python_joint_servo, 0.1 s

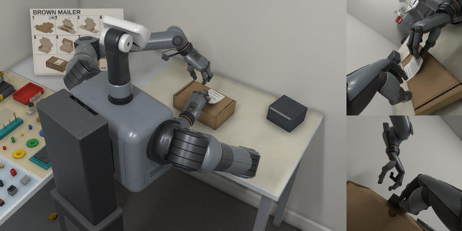R joints 49 22 -93 85 -53 -81 120, 558 103 901, 87 15 -47, 47 6 88, 0, tips 17 40 122, 24 53 124, 6 53 124, -14 43 57. L joints 46 61 -45 97 94 -55 -52, 632 183 922, 26 -1 -97, -16 99 -5, 32, tips 17 -22 124, 26 -70 125, 6 -71 125, -13 -40 67. Torso joints 649. Base. Camera -532 -719 2035, 55 50 -67, 68 -73 2
right.servo_j([0.856, 0.383, -1.628, 1.483, -0.930, -1.408, 2.089])
right.gripper.move(0.000)
right.move_thumb(0.017, 0.040, 0.122)
right.move_index(0.024, 0.053, 0.124)
right.move_middle(0.006, 0.053, 0.124)
right.move_ring(-0.014, 0.043, 0.057)
left.servo_j([0.811, 1.058, -0.782, 1.686, 1.635, -0.966, -0.906])
left.gripper.move(0.032)
left.move_thumb(0.017, -0.022, 0.124)
left.move_index(0.026, -0.070, 0.125)
left.move_middle(0.006, -0.071, 0.125)
left.move_ring(-0.013, -0.040, 0.067)
torso.move(0.649)
base.move(0.000, 0.000, 0.000)

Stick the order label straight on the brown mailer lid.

right.servo_j([0.852, 0.383, -1.629, 1.491, -0.933, -1.414, 2.084])
right.move_thumb(0.018, 0.047, 0.121)
right.move_index(0.024, 0.049, 0.122)
right.move_middle(0.006, 0.049, 0.122)
left.servo_j([0.843, 0.981, -0.830, 1.682, 1.548, -0.940, -0.824])
